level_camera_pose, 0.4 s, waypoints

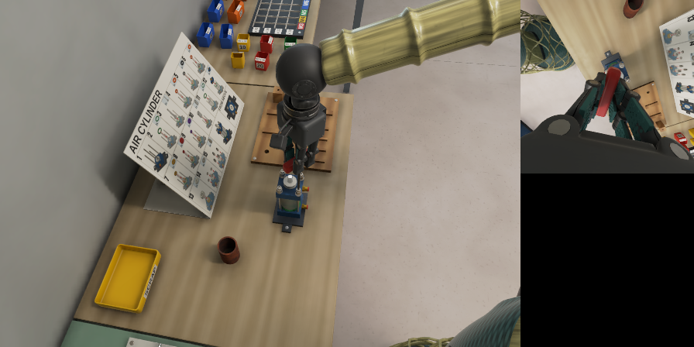R 38 662 485, -1 100 -1, -59 0 81, 17. Base. Camera 921, -5 83 56, 100 7 0
R509665371499600499441500581017 B500500500

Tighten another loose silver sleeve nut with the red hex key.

R510665371500600499489501599000
